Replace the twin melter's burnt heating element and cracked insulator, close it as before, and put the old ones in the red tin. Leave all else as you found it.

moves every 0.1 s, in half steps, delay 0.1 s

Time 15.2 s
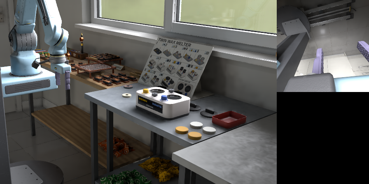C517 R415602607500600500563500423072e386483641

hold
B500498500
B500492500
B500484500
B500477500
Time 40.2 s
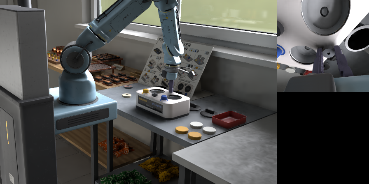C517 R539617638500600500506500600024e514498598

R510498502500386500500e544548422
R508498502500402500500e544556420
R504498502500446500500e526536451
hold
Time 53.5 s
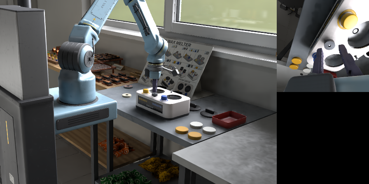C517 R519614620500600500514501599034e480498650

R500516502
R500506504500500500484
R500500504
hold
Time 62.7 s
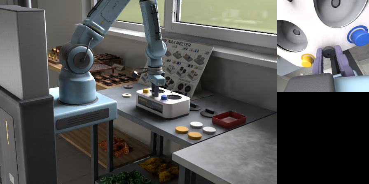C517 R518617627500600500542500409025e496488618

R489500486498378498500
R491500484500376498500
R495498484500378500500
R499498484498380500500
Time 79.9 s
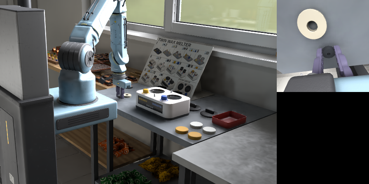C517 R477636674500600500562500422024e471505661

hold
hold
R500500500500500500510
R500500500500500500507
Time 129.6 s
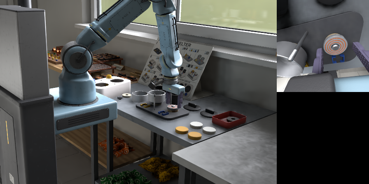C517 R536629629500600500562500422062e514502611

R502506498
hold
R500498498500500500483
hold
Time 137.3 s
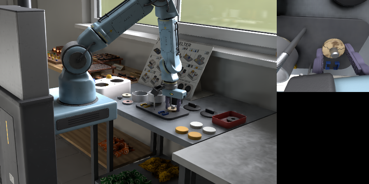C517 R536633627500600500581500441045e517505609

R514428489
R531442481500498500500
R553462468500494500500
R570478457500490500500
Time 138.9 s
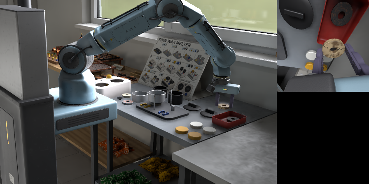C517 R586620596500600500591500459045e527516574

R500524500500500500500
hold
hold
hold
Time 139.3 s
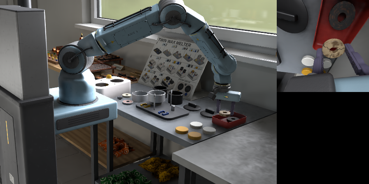C517 R586626595500600500591500459045e529521573

R500512500500494500500
R500524500500488500500
R500536500
R500540500
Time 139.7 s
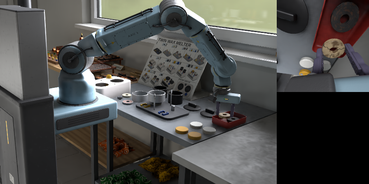C517 R586630595500600500593500464045e531524573

R500536500
R500526500
R500514500
hold
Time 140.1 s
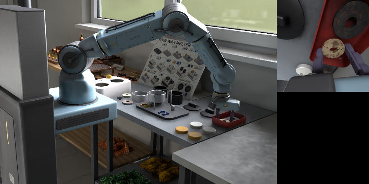C517 R586636595500600500593500464045e533528573

hold
R500502500
R500504500
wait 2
R500502500500498500510
R500502500500498500505
R500500500500500500500
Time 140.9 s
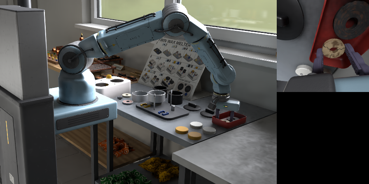C517 R586636595500600500593500464048e533528573

R498496500
R496480500
R496462502
R498438502
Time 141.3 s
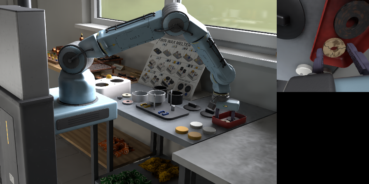C517 R586635595500600500593500464051e532526573

R498424502500500500506
R487426513500506500500
R471438527500512500500
R450460548500520500500
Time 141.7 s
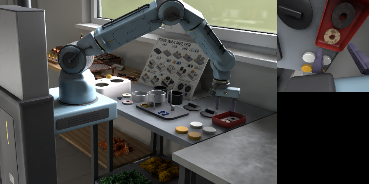C517 R585620596500600500593500462057e527516574

R433482563500526500500
R425494572500530502500
R423496574500532502500e474464551
R423496572500532500500
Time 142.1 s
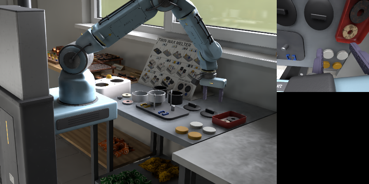C517 R572615609500600500584500446057e521505583

R423496572500532500500
R423496574500532502500
R421496574500532502500
R423496574500530500500
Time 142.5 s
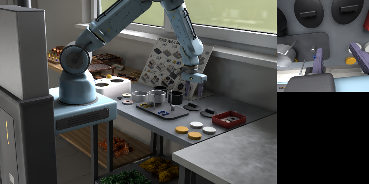C517 R555614625500600500569500427057e514498596

R421496574500532500500
R421500574500532502500
R423504574500532502500
R423508572500532500500
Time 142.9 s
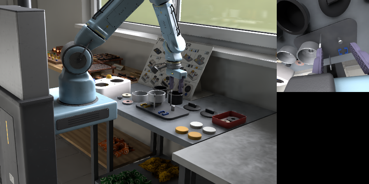C517 R536613643500600500547500412057e504493614

R423508574500532500500
R423506572500530500500
R423508574500530502500
R421508574500532502500e455504562
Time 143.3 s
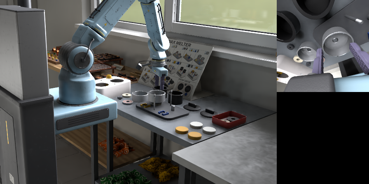C517 R522615657500600500528500404057e496492626

R423508572500532500500e453506560
R421508572500532500500
R421510572500530500500
R425510572500530500500
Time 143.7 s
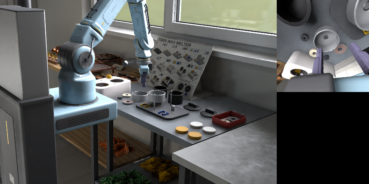C517 R505616673500600500504500400057e485493640

R429512567500528502500
R444530553500522502500
R464548534500516500500
R483546517
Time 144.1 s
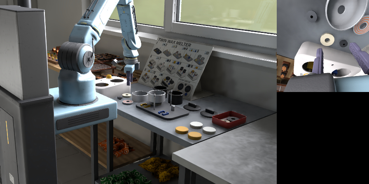C517 R491620687500600500484500401057e474497652

R494528506
R500510500
hold
R500500500
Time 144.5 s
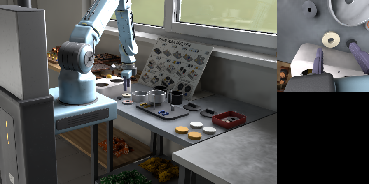C517 R488627689500600500480500402057e473502658

hold
R500504500
R502526502
R502550504
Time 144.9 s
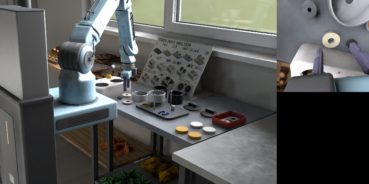C517 R488628689500600500481500402057e473502658

R500550504
R500534500
R500516498
R500508496
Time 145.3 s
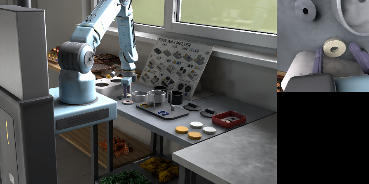C517 R488637689500600500481500402057e475509663

hold
hold
R500498500500500500484
hold
R500500498
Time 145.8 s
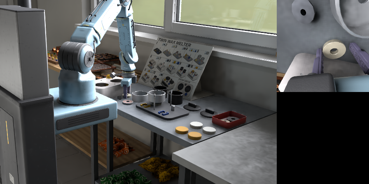C517 R488637689500600500481500402054e476510663

hold
hold
hold
hold
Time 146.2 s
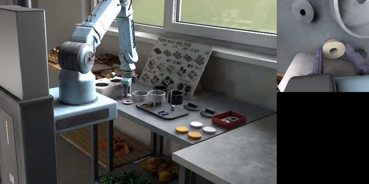C517 R488637689500600500481500402047e476510663

R500500500500500500490
hold
hold
hold
hold
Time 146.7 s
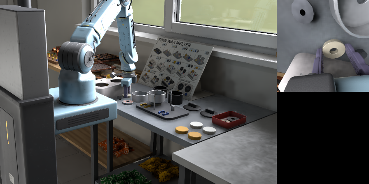C517 R488637689500600500481500402046e476510663

R500480500
R502460498
R511446485500492500500
R525444469500484500500
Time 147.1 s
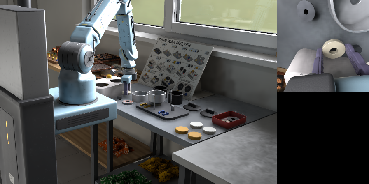C517 R489632688500600500481500402046e475506661

R544450446500472500500
R557462427500462500500
R564470421500458500500
R564472419500458500500
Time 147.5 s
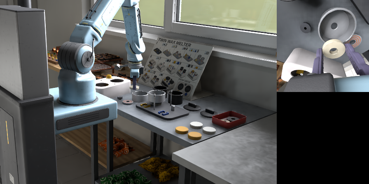C517 R498622676500600500504500400046e481497648

R562476419500458500500
R562484419500458500500
R564492419500458500500
R566498417500456498500e554498423
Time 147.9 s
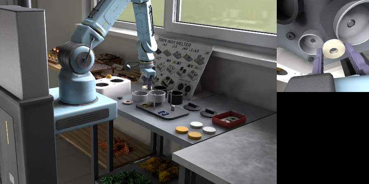C517 R512617658500600500536500407046e492492632

R566500417500456498500
R566500415498456500500
R564502417498458500500
R560508423500460500500
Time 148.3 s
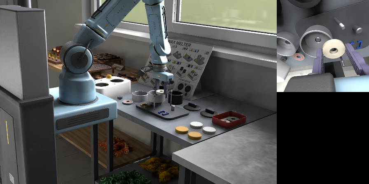C517 R526617640500600500564500423046e503492614

R551524438500466498500
R538540454500476498500
R519540475500486500500
R507534488
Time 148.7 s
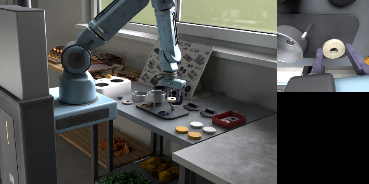C517 R535623627500600500580500440046e512497603

R502518498
hold
R500500500
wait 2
R500500502
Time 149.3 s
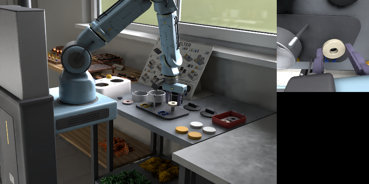C517 R536627627500600500580500440046e515500604

R502502504
R502506502
R500510500
R500512500
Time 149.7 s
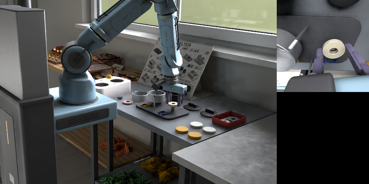C517 R536628627500600500580500440046e515501605

R500512500
R500510500
R500510500
R500512500
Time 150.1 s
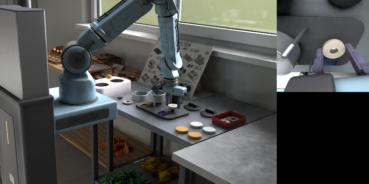C517 R536630627500600500580500440046e517503606

R500512500
R500512500
R500510500
R500510500
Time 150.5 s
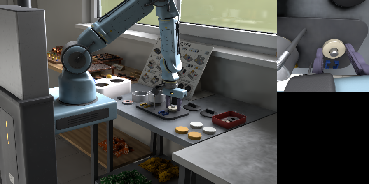C517 R536633627500600500580500440046e518505608

hold
hold
R500502500
hold
R500502500500500500510
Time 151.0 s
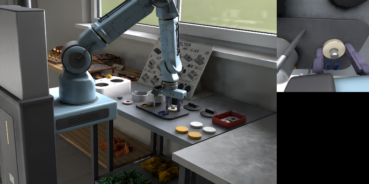C517 R536634627500600500580500440046e518505608

R500502500500500500508
hold
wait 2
R500498500
R500492500
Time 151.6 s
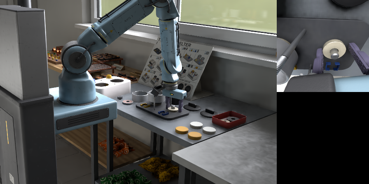C517 R536634627500600500580500440054e518505608

R498466502
R494438504500500500508
R482428511
R469440519500504500500
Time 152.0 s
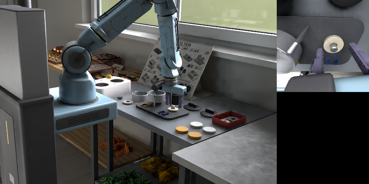C517 R536627628500600500580500440057e514500605

R446464535500508500500
R426484547500510500500
R417498556500512500500
R417500556500512500500
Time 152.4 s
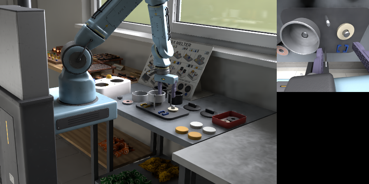C517 R525618635500600500577500436062e505492610

R415500556500512502500
R414500554500512502500
R418506552500512500500
R420512552500512500500
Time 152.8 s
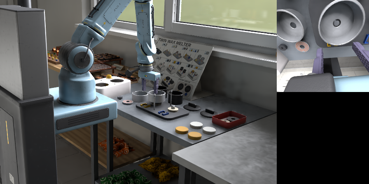C517 R504618648500600500570500429062e490489629

R422528552500510500500
R426540547500510500500
R440540539500508500500
R455530528500506500500
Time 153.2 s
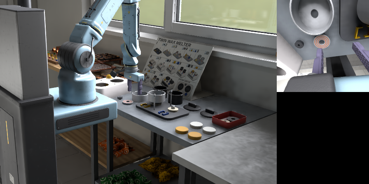C517 R488625659500600500564500423062e480494646

R479516515
hold
R500500498
hold
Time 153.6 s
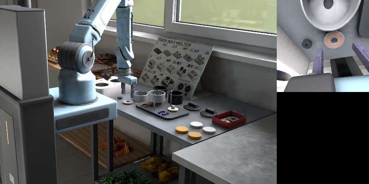C517 R484627662500600500562500422062e477496649

R500504500
R502526500
R504548500
R504546500
